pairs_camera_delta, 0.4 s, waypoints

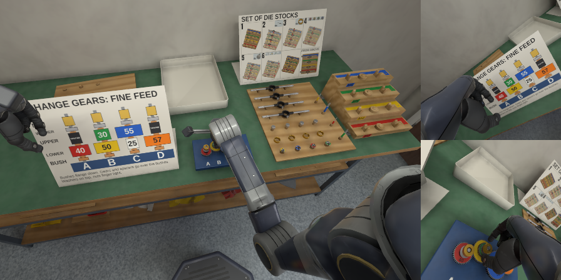R 22 3 762, 1 58 81, -2 -81 58, 15, tips 15 26 124, 15 69 126, 7 44 74, -10 41 66, -21 39 60. L -346 -3 412, -1 58 81, 25 79 -56, 14, tips 15 -27 124, 15 -67 126, 7 -44 74, -10 -40 66, -21 -39 59. Base. Head -14 54. Camera 682, 0 -58 -81

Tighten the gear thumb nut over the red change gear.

R: position x=-4 y=-7 z=-19 rotation rx=-0.2 ry=-8.0 rz=-10.9 grip=-1 thumb thumb_x=+0 thumb_y=+1 thumb_z=+0 index index_x=+0 index_y=+0 index_z=-1 middle middle_x=-1 middle_y=+0 middle_z=+0 ring ring_x=-1 ring_y=+0 ring_z=+0 little little_x=+0 little_y=+0 little_z=+1 | L: position x=+0 y=+0 z=+0 rotation rx=+0.0 ry=-0.1 rz=+0.0 grip=-1 thumb thumb_x=+0 thumb_y=+0 thumb_z=+0 index index_x=+0 index_y=+1 index_z=+0 middle middle_x=+0 middle_y=+1 middle_z=+0 ring ring_x=+0 ring_y=+0 ring_z=+0 little little_x=+0 little_y=+0 little_z=-1 | base forward=+0 left=+0 turn_left=+0.0
